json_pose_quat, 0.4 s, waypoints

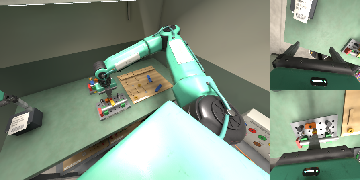R 504 -157 967, 1 0 -100, -19 -98 0, 0. L 566 238 1093, 0 0 -100, 0 -100 0, 110. Base. Head -40 48. Camera 116 -50 1445, 51 -43 -75, -64 -77 0
{"right": {"position": [0.504, -0.157, 0.967], "rotation": [0.001, 0.995, -0.097, 0.003], "gripper": 0.000}, "left": {"position": [0.566, 0.238, 1.093], "rotation": [0.000, 1.000, 0.000, -0.001], "gripper": 0.110}, "base": [0.000, 0.000, 0.000], "head": [-0.695, 0.843]}

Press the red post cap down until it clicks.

{"right": {"position": [0.504, -0.157, 0.949]}}
